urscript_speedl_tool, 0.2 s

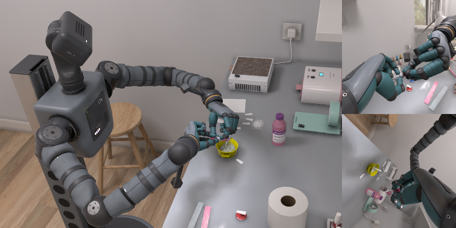R 39 830 968, 80 41 44, -53 12 84, 1, tips 16 39 124, 24 56 125, 6 53 124, -10 43 56, -22 42 51. L 63 849 978, -13 68 -72, -62 51 60, 1, tips 18 -34 106, 18 -57 108, 6 -44 67, -10 -42 59, -21 -41 54. Camera 1041, -7 60 80, 99 11 0

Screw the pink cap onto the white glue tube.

speedl(in_tool([0.007, -0.003, 0.002, 0.01, 0.01, 1.81]), a=5) # right
rq_move(255) # right
set_thumb([0.000, 0.000, 0.000]) # right
set_index([0.000, 0.000, 0.000]) # right
set_middle([0.000, 0.000, 0.000]) # right
set_ring([0.000, 0.000, 0.000]) # right
set_little([0.000, 0.000, 0.000]) # right
speedl(in_tool([0.000, -0.006, 0.001, 0.63, 0.00, 0.07]), a=5) # left
rq_move(255) # left
set_thumb([0.000, 0.000, 0.000]) # left
set_index([0.000, 0.000, 0.000]) # left
set_middle([0.000, 0.000, 0.000]) # left
set_ring([0.000, 0.000, 0.000]) # left
set_little([0.000, 0.000, 0.000]) # left
